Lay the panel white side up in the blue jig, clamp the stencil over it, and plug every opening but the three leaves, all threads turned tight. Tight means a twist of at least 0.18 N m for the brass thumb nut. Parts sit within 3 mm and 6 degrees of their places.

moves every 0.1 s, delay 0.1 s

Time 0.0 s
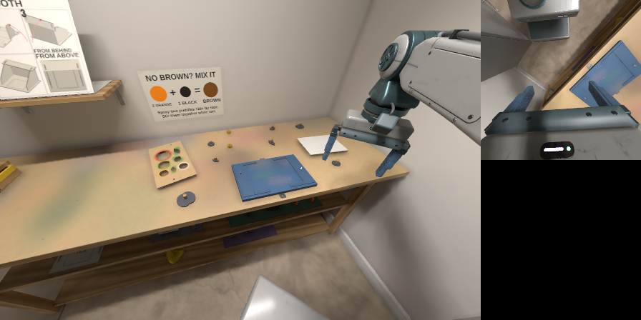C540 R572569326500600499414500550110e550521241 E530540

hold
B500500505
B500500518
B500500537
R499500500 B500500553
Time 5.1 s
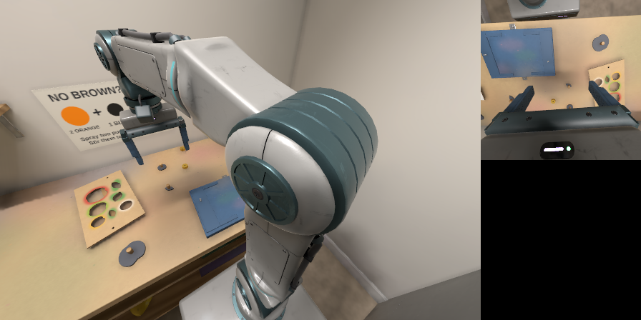C540 R450570337500600499415500448110e514521277 E469540

hold
R507505507502500497497
R516511516504501493491
R527518527506501489500
R536523536508501485494
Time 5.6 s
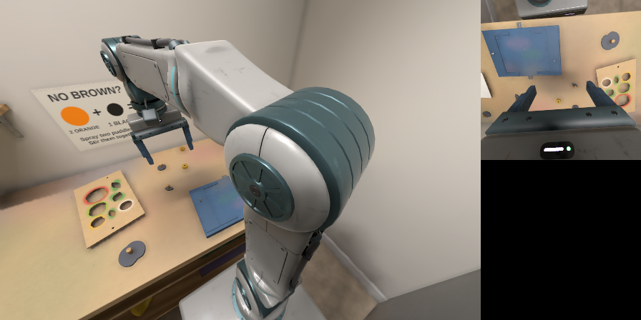C540 R453572340505600502415506448101e513521277 E469540

R541526540509501483500
R541526540510502482493
R541525540510502482500
R540525541510501482494
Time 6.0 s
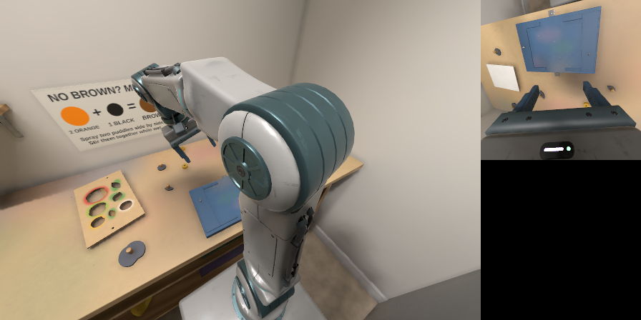C540 R470582356529595514418532452088e512522281 E469540

R540525541510501483500
R541524540510501483494
R541524540510501482500
R540524540510501482497
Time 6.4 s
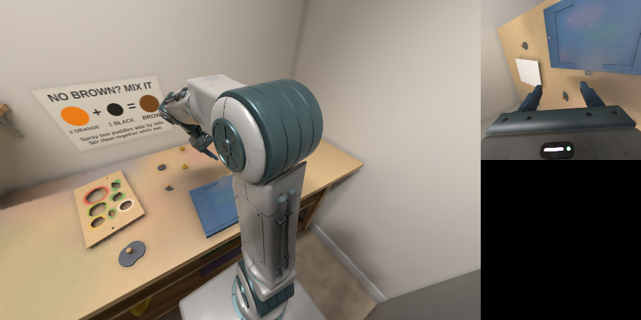C540 R489594375555579527431561461076e508522290 E469540

R539524540510502482500
R540524540510502483500
R539524540510501483500
R539523539510501482500
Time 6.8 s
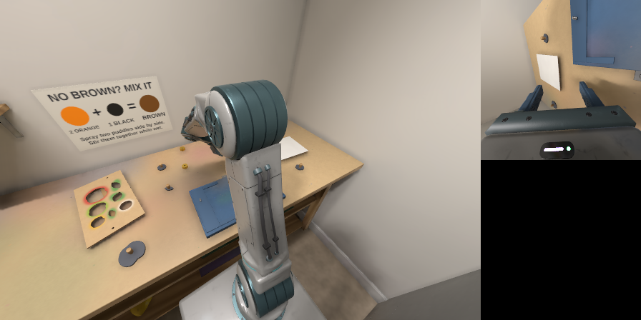C540 R507605392573558535449581472073e503526303 E469540

R538523539510501482500
R536522538510501484500
R529517530508500487500
R520511520506500491500
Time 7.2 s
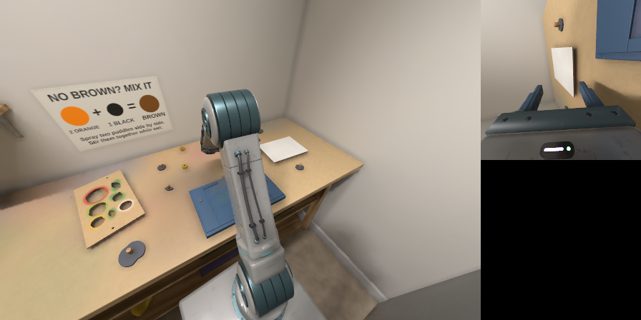C540 R522614408585533540471594485073e497534321 E469540

R510506509503500495500
R503502503
hold
hold
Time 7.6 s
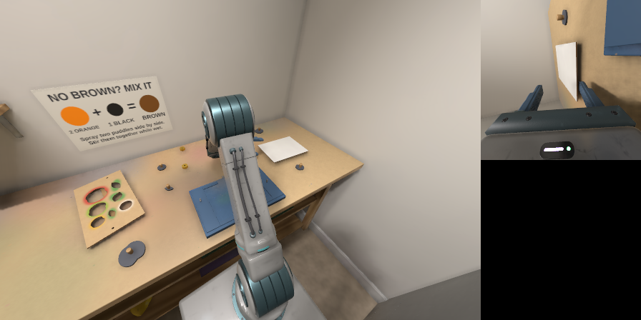C540 R526617412587526541477597488073e495539328 E469540

R505503502
R512507505
R517510507
R518510507
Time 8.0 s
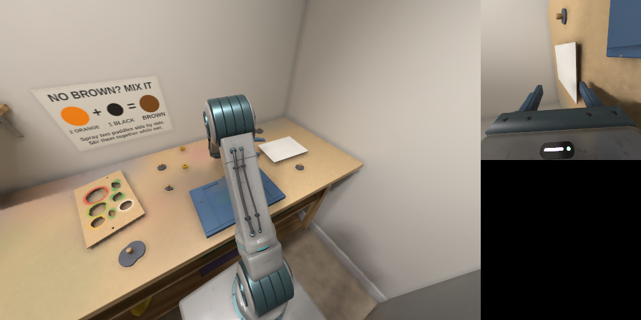C540 R529618413587526541477597488073e496539329 E469540

R517508506501500500500
R514506505
R510505504
R509502504
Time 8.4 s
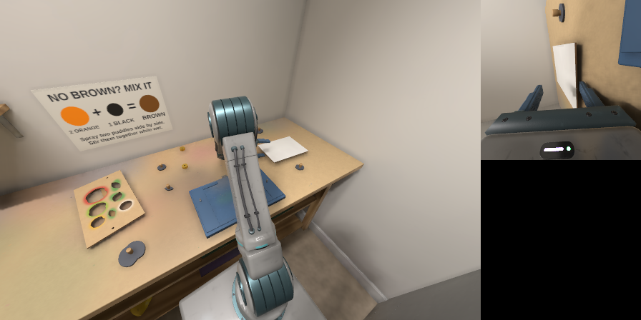C540 R536622416587526542477597489073e497541332 E469540

R509501504e507501504
R509501504
R506501503
hold
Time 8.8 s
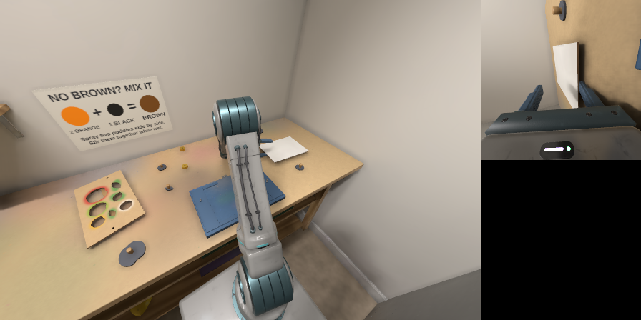C540 R539622417587526542477597489073e499542334 E469540

hold
hold
R500501500500500500460
R500500500500500500460
R500500500500500500460
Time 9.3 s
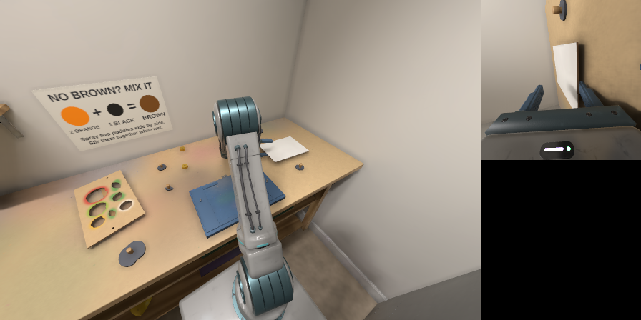C540 R539622417587526541477597489055e499542334 E469540

R500499500500500500460
hold
hold
hold
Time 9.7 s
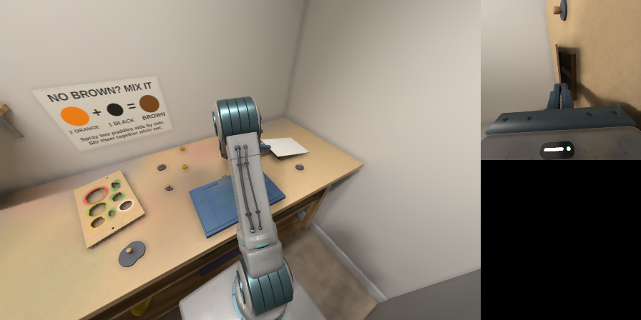C540 R539622417587525541477597489003e499542334 E469540

R499501500500500500500
hold
hold
R500500500
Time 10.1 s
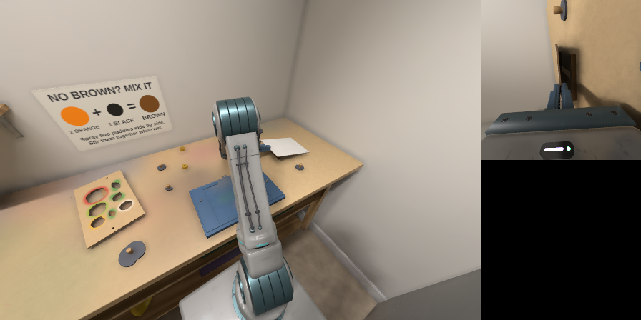C540 R539622417588525541478597489003e499542334 E469540

R500494500
R500484500
R497471496
R492460489
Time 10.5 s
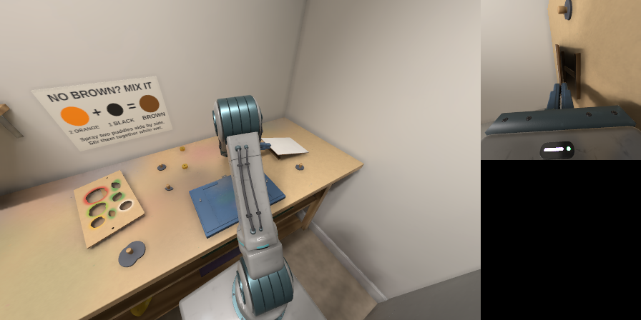C540 R539618417587526541477597489003e500540332 E469540

R483462477499499500500
R473477464499499501500
R465490456498499501500
R463495454498499501500
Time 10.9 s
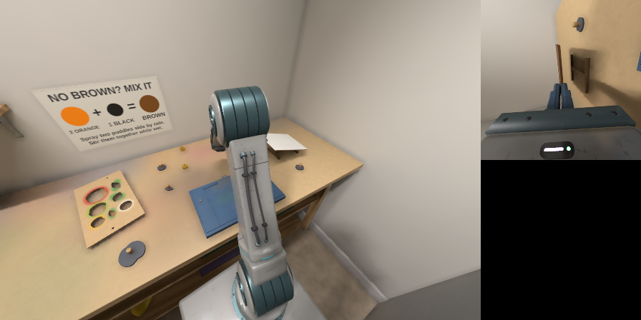C540 R530605406586528542475596487003e501532319 E469540

R463495453498499502500
R463495453498499502500
R463495453498499501500
R463495453498499501500
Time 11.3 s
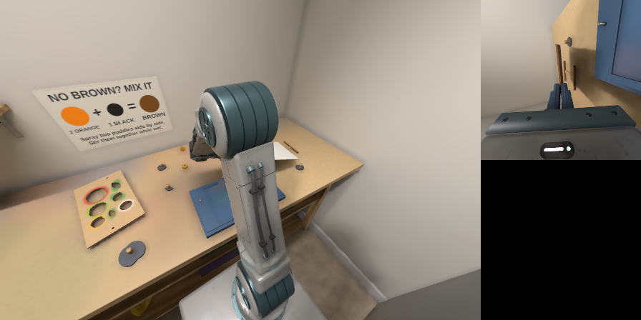C540 R516603388585532543473595484003e501527305 E469540

R463494453498499502500
R463494453498499502500
R464495453498499502500
R463495453498499502500
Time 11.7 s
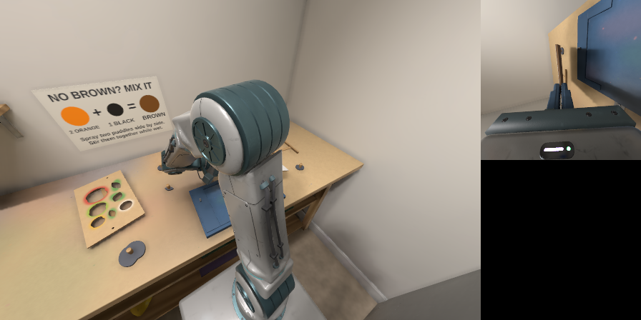C540 R498600365583536544470593480003e501524295 E469540

R463495453498499501500
R463495453498499501500
R468496460
R477496470499500501500
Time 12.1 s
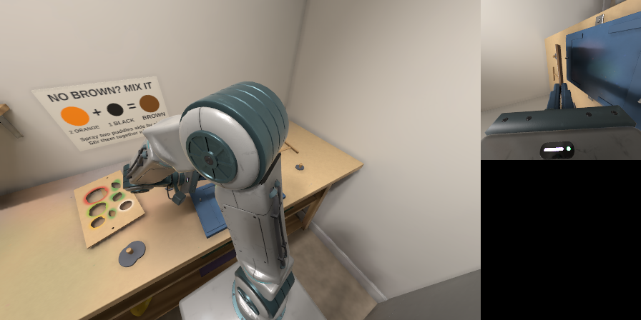C540 R483598345581539544468592476003e501523289 E469540

R486498482499500501500
R494499492
hold
hold
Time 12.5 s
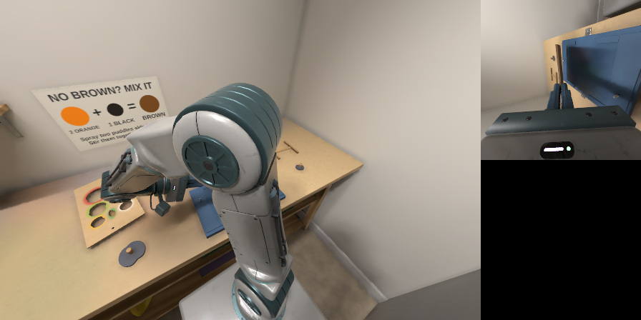C540 R478597339580541544467591475003e500523288 E469540

hold
R502512503500500499500
R504524505499500498500
R503522504
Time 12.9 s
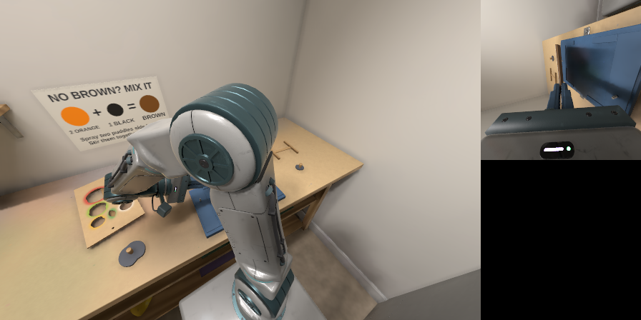C540 R478601339580540543468591475003e498524289 E469540

R501514501
R501506500501499500500
R501503501502498500500
R501502500503499502500
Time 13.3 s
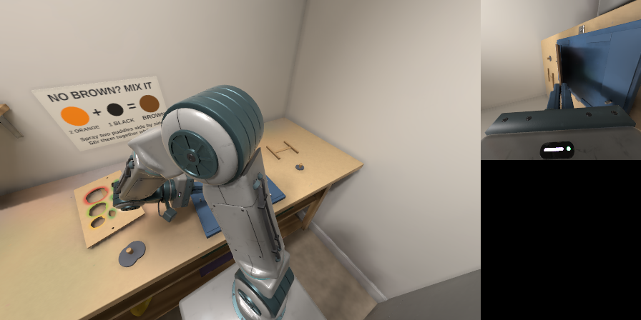C540 R479606340581539544469592475003e495525292 E469540

R500503500504501503500
R500502501503502502500
R501500501501501501537
hold
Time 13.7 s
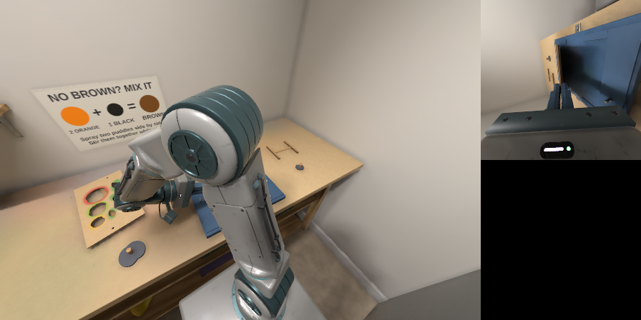C540 R479607340580540544466592480003e495525292 E469540

hold
hold
R501501500
R502505501498500502500
R504511503496500507500
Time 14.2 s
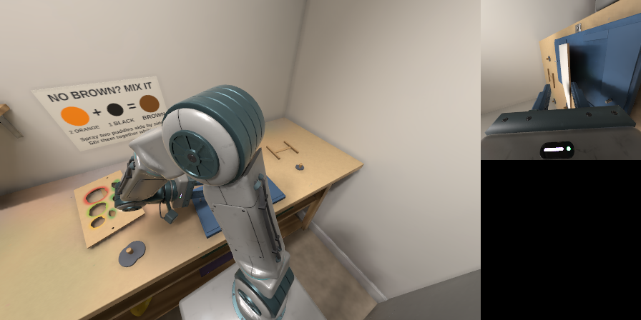C540 R480607340580540545465592480040e495525292 E469540

R503518502492500515500
R501524499487500523500
R499526499486500525500
R498524499487500524500
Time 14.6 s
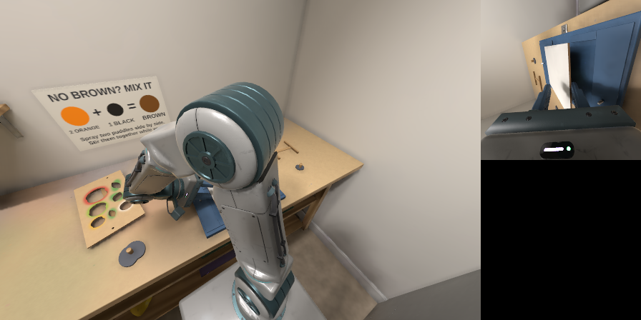C540 R481615341570561538448579469040e501523288 E469540

R497519499491500517500
R497513499495500509500
R494507497498500503500
R492499495
